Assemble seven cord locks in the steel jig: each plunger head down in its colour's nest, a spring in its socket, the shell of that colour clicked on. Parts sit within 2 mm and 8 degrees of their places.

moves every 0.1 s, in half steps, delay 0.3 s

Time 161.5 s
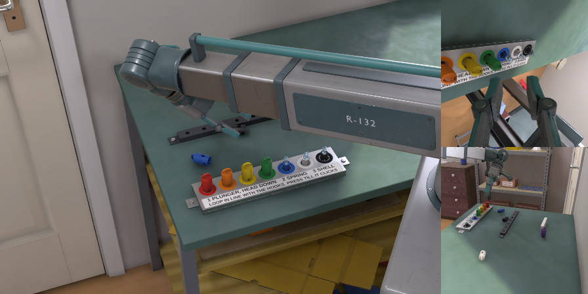C542 R494731525569571510562434543029e476686506

R466536516563592509500
R466536516561592506500
R465538517559594505500
R465538517559594502500
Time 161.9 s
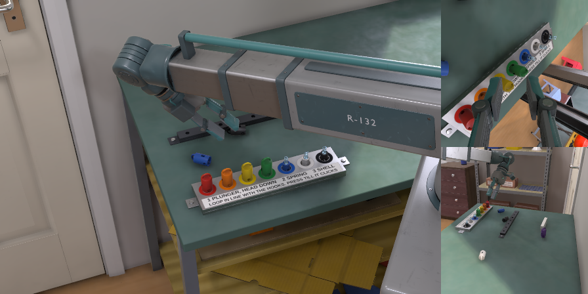C542 R488737528567575501574434484029e471689513

R465538517557594499500
R463536516557594496500
R463536516556596494500
R463538516553596491500
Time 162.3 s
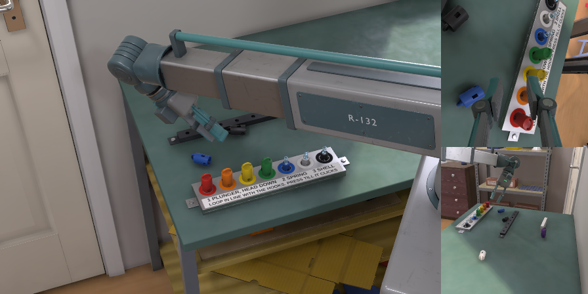C542 R483743530563577492551451430029e467693520

R466536516552594490500
R468534514548588488500
R474528512539574487500
R482520510526552491500
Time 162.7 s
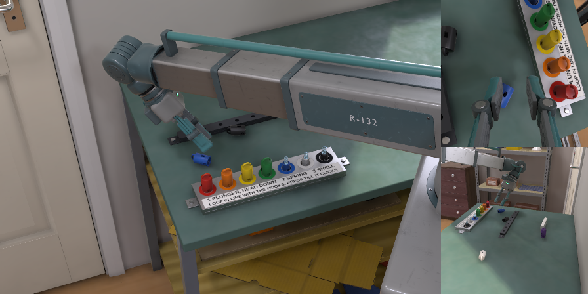C542 R477749533560579483504477403029e463698527

R491512505516530494500
hold
hold
R499500498500502500500
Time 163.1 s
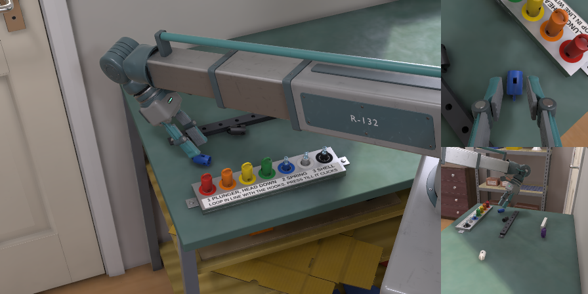C542 R473754535557579477465498406029e460702533

hold
hold
R500510500
R500520500500500503500
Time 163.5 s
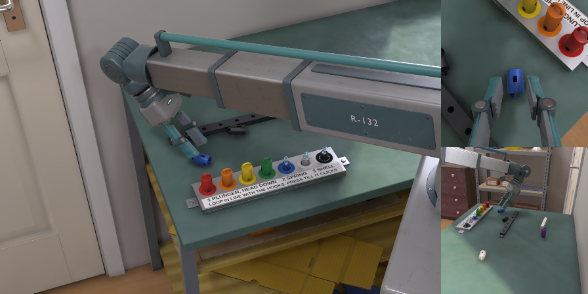C542 R472754535556579476461500408029e460703534

R500530500
R500530500
R500526500
R498520501
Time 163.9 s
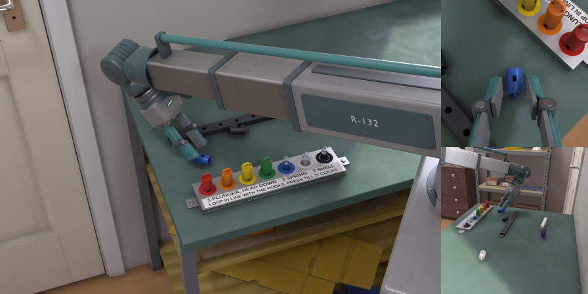C542 R472756535556579476461500408029e460704534

R498512501
hold
R500502500
hold
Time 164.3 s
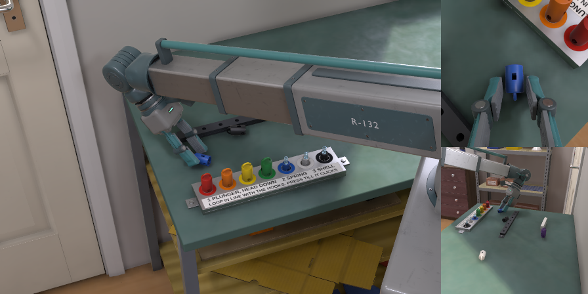C542 R472760535555580476461499408029e460707534

hold
R500500500500500500471
hold
hold
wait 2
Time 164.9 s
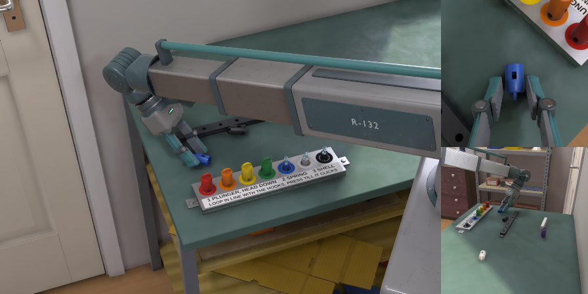C542 R472760535555580476461499408027e460708534

hold
R500498500
R502492499
R504476499496490501500
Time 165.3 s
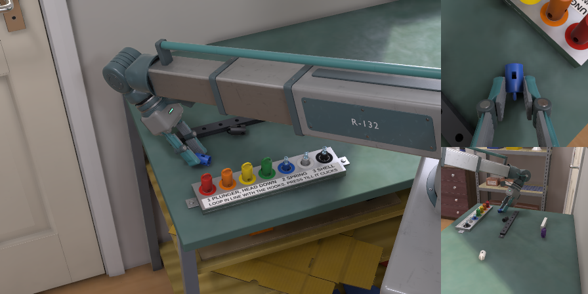C542 R472760535555580476461499408021e460708534

R510454497490476503500
R520432493478456508500
R531416490467436510500
R538416489459420511500
R542424488454412511500
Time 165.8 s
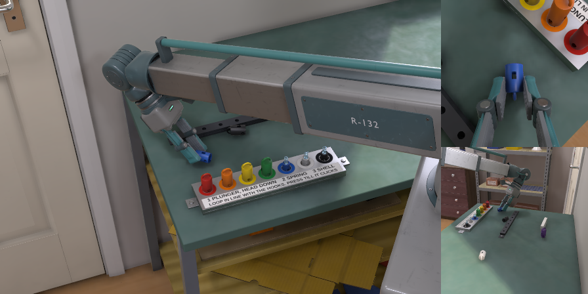C542 R473757535556580477465497406021e460705533

R543444489450408509500
R543466489448408507500
R543486489447408503500
R542496488446408501500
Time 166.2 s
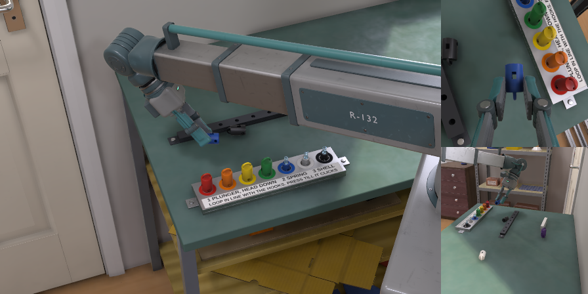C542 R478744533559579484505477403021e464694528

R544500486446406499500
R544500486445408497500
R545500488444408496500
R543500489441410493500
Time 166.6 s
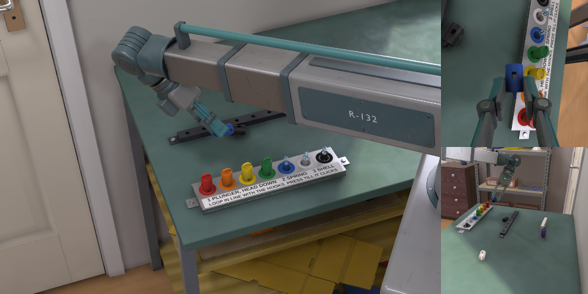C542 R485740531562578492551452429021e470691521

R543500489441412490500
R542500488441412487500
R544500486440412485500
R544500486440414483500
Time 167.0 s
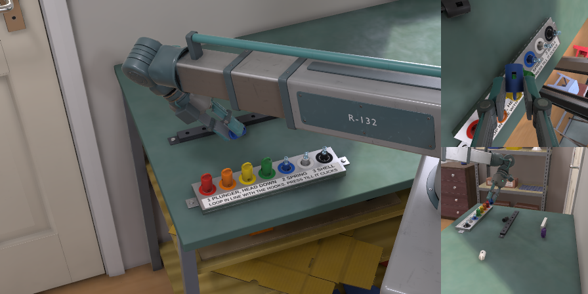C542 R492740529565576502574436480021e475692514

R543502489438414479500
R543502489438416477500
R543504489437416475500
R542506488437418472500
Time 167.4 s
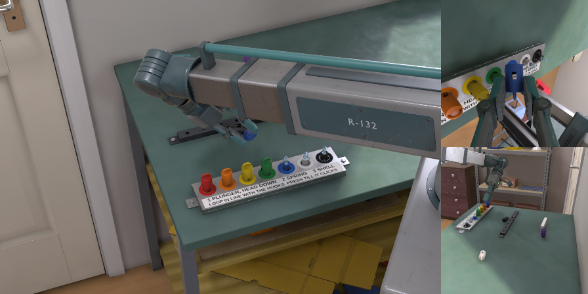C542 R500740527568572510564434538021e481693508

R542510488436420471500
R542516488436422468500
R542518488436426468500
R541520489439430468500
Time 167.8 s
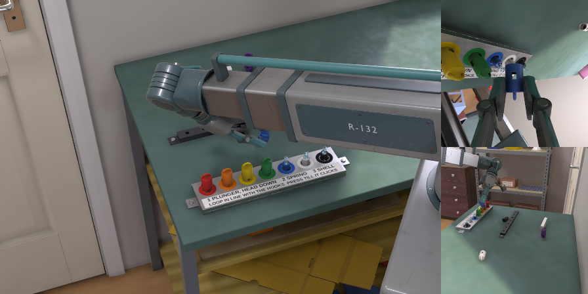C542 R507741525571568519527449582021e487695502

R532516491450442472500
R523512493463458479500
R513506497478476487500
hold
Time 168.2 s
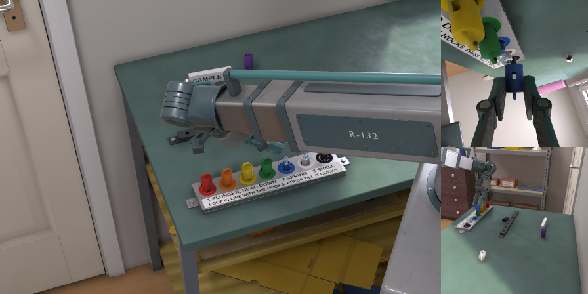C542 R514743523573563526482481597021e492699496

hold
hold
hold
R502512499
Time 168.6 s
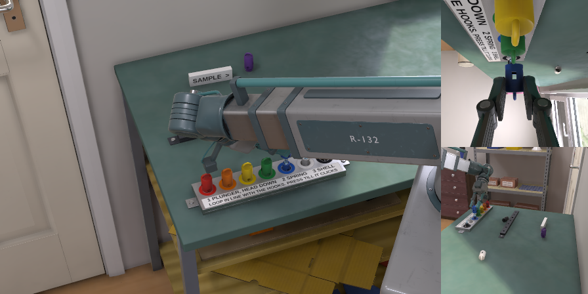C542 R517745523574561530463500593021e495702494

R502522499
R502530499
R500534497
R499532498
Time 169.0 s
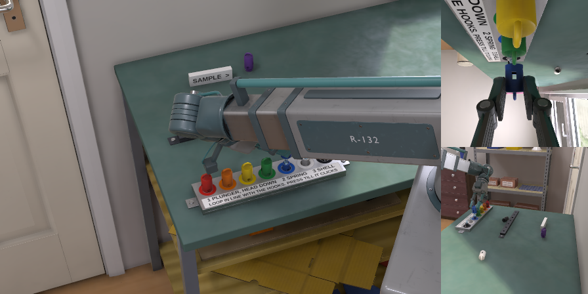C542 R517746523574561530463500593021e495702494

R500530500
R500522500
R500516500
hold
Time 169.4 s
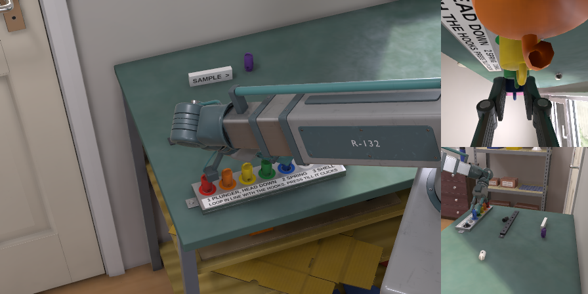C542 R517751522574560530463500593021e495706494

hold
hold
R500502500500500500510
R500502500500500500508
